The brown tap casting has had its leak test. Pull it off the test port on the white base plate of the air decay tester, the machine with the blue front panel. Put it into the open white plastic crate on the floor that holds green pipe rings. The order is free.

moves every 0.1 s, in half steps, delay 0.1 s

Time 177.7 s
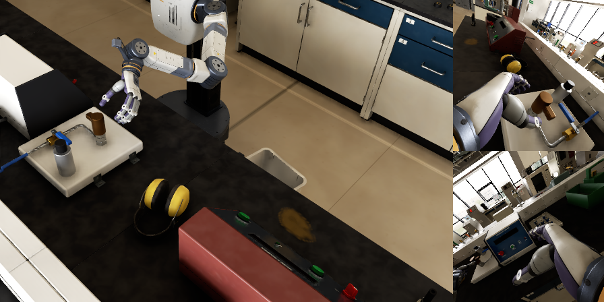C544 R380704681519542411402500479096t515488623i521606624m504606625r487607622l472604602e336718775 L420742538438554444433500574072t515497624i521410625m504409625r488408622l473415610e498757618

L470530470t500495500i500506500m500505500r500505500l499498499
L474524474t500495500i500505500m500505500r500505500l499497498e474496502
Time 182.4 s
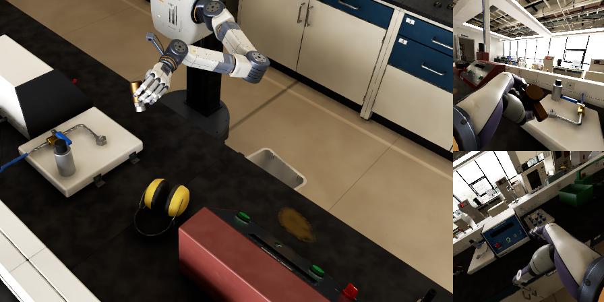C544 R391703692518549414402503481096t515488623i521606624m504606625r487607622l472604602e340708774 L441737556434553447475551582033t511479624i522432625m504430626r487433621l473413610e541753628

R517498519 L566512554485530481500
R513500511502500500500 L566516552487530481500t500484497
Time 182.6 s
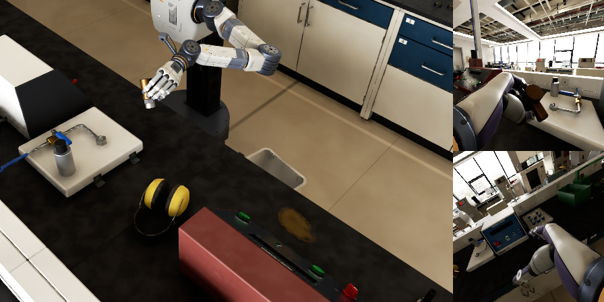C544 R393703694518550416402503481096t515488623i521606624m504606625r487607622l472604602e341704776 L448738562432555451488558581033t511479624i522432625m504430626r487433621l473413610e553748635

R507500508502500500500e509486509 L566520554489532481500
Re507488512 L566520552489532481500
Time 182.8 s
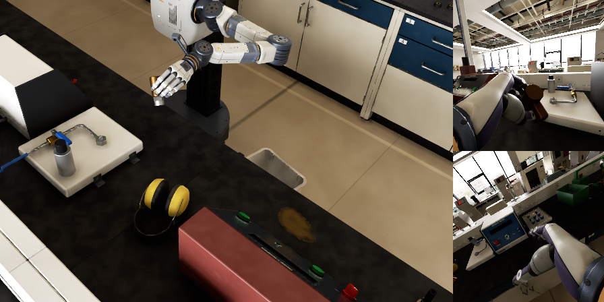C544 R395703696518551416402503481096t515488623i521606624m504606625r487607622l472604602e342702777 L457741570431558457505563577033t511479624i522432625m504430626r487433621l473412610e567738649

L566522552489532481500
R500500500 L564524552491532483500
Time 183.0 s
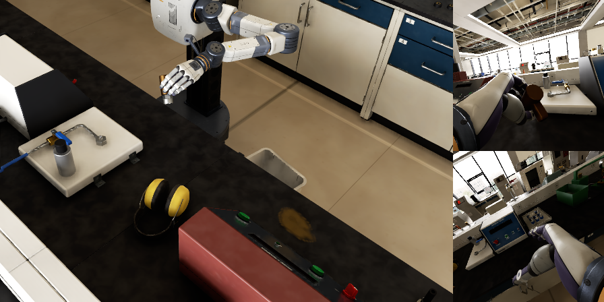C544 R395703696517551416402503482096t515488623i521606624m504606625r487607622l472604602e342702778 L462743574431561461515565574033t511479624i522432625m504430626r487433621l473412610e570734654

L564528552491532483500
L564528550491532483500
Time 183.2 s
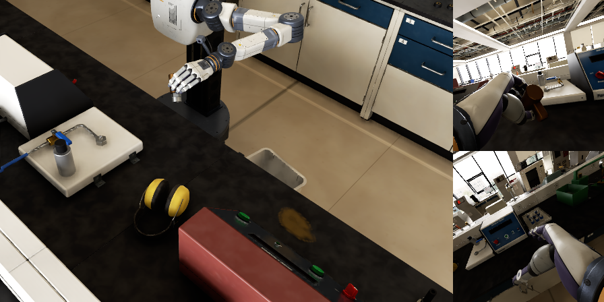C544 R395703696518552416402503481096t515488623i521606624m504606625r487607622l472604602e342702778 L469745580431564467528567569033t511479624i522432625m504430626r487433621l473412610e575728663

L565530548493534480500
L563532546493534482500
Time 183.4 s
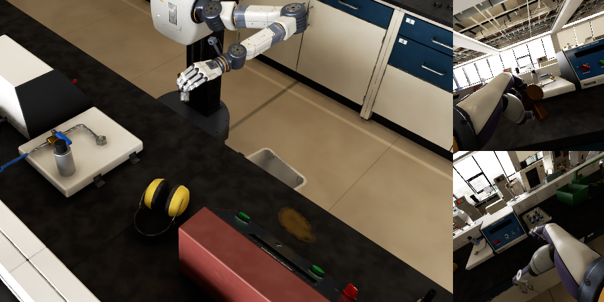C544 R395703696518552416402503481096t515488623i521606624m504606625r487607622l472604602e342702778 L478749587431568474543567561033t511479624i522432625m504430626r487433621l473412610e577720673

L561532546493534482500
L561534546493534482500
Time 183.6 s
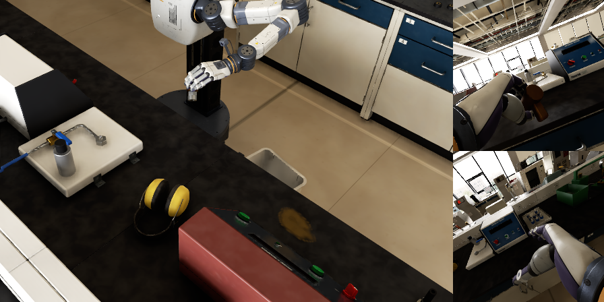C544 R395703696518551416402503481096t515488623i521606624m504606625r487607622l472604602e342702778 L483752591433571479552566555033t511479624i522432625m504430626r487433621l473412610e577718676

L561534544493534482500
L559536544495534482500
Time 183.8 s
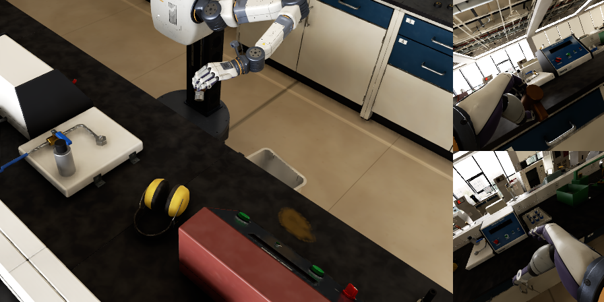C544 R395703696518552416402503481096t515488623i521606624m504606625r487607622l472604602e342702778 L490756597435575485562564545033t511479624i522432625m504430626r487433621l473412610e577715680

L559536542495534482500
L559538540495534482500
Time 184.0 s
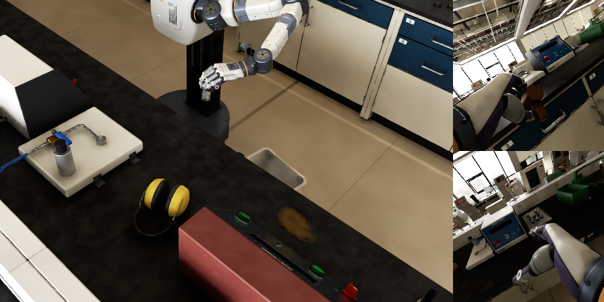C544 R395703696518552416402503481096t515488623i521606624m504606625r487607622l472604602e342702778 L496760602438578491571560536033t511479624i522432625m504430626r487433621l473412610e577713682

L559538540495534484500
L559538538495536484500
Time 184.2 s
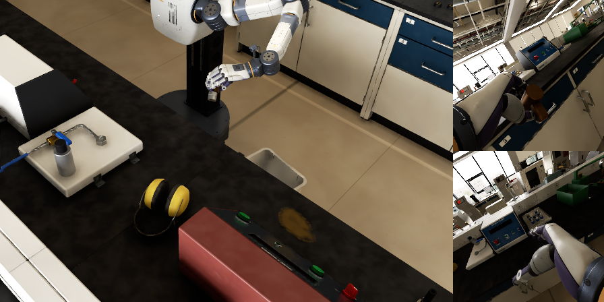C544 R395703696518552416402503481096t515488623i521606624m504606625r487607622l472604602e342702778 L504765608444583498580555522033t511479624i522432625m504430626r487433621l473412610e577711683

L555538536495536484500
L553540536495534484500
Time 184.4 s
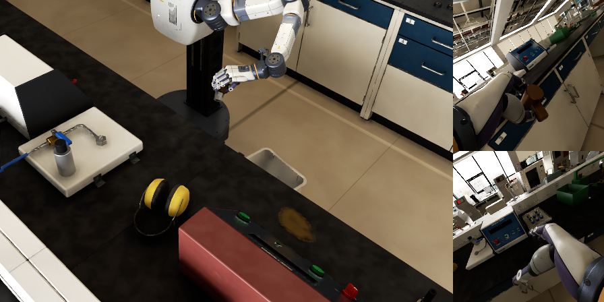C544 R395703696518552416402503481096t515488623i521606624m504606625r487607622l472604602e342702778 L511769613448586503585551510033t511479624i522432625m504430626r487433621l473412610e577711682

L553540536493534484500e499508490
L554540534495536484500e501512488
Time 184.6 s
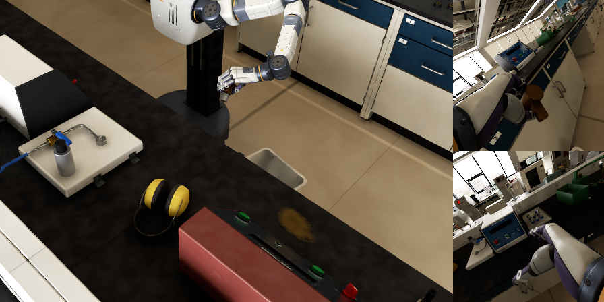C544 R395703696518552416402503481096t515488623i521606624m504606625r487607622l472604602e342702778 L517773617454588507589546498033t511479624i522432625m504430626r487433621l473412610e577711682

L552540532495536486500e499506486
L552540532495536486500e497502484
